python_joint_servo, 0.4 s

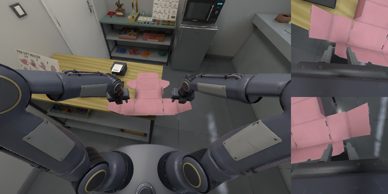R joints -17 13 -10 121 -29 38 35, 409 -194 165, 23 3 -97, -13 -99 -6, 40. L joints -35 18 -20 121 -27 37 44, 405 140 165, 23 -2 -97, 15 -99 5, 40. Torso joints 553. Base. Head 0 54. Camera 44 0 717, 58 0 -81, 0 -100 0
right.servo_j([-0.301, 0.234, -0.179, 2.117, -0.511, 0.656, 0.610])
right.gripper.move(0.040)
left.servo_j([-0.610, 0.313, -0.345, 2.111, -0.463, 0.648, 0.760])
left.gripper.move(0.040)
torso.move(0.553)
base.move(0.000, 0.000, 0.000)
head.move(-0.001, 0.949)

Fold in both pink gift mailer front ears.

right.servo_j([-0.385, 0.167, -0.293, 2.276, -0.587, 0.473, 1.160])
left.servo_j([-0.776, 0.271, -0.511, 2.270, -0.547, 0.461, 1.346])
head.move(-0.002, 0.947)
